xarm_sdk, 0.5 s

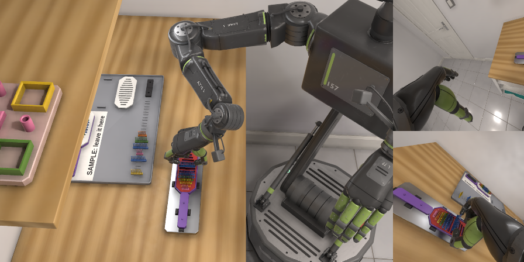R 478 -229 57, 0 0 -100, 66 -75 0, 23, tips 16 20 107, 16 73 108, 6 43 70, -10 40 62, -22 39 56. L 463 201 351, 0 0 -100, -100 0 0, 96, tips 15 12 123, 21 -106 124, 4 -106 125, -13 -107 122, -28 -104 102. Base. Camera 938 278 1087, -43 -44 -79, -70 71 -1
right.set_servo_cartesian([478.4, -229.4, 57.2, -179.9, -0.3, 41.1])
right.set_gripper_position(207)
right.move_thumb(16.2, 19.8, 106.5)
right.move_index(16.4, 73.2, 108.0)
right.move_middle(6.1, 43.2, 70.2)
right.move_ring(-10.0, 40.3, 62.5)
right.move_little(-21.7, 39.2, 56.3)
left.set_servo_cartesian([463.5, 201.0, 351.4, 179.9, -0.1, -90.0])
left.set_gripper_position(850)
left.move_thumb(15.0, 12.0, 123.1)
left.move_index(21.1, -105.6, 124.2)
left.move_middle(4.0, -106.2, 125.3)
left.move_ring(-12.5, -106.9, 121.5)
left.move_little(-28.1, -104.4, 102.2)
base.move(0.0, 0.0, 0.0)

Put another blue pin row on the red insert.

right.set_servo_cartesian([478.9, -231.1, 48.0, -179.9, -0.3, 41.1])
right.set_gripper_position(187)
right.move_thumb(16.2, 21.0, 106.2)
right.move_index(16.5, 71.0, 107.6)
right.move_middle(6.1, 43.2, 70.1)
right.move_ring(-10.1, 40.5, 62.4)
right.move_little(-21.4, 39.2, 56.1)
left.set_servo_cartesian([463.4, 200.7, 351.4, 179.9, -0.1, -90.0])
base.move(0.0, 0.1, 0.0)
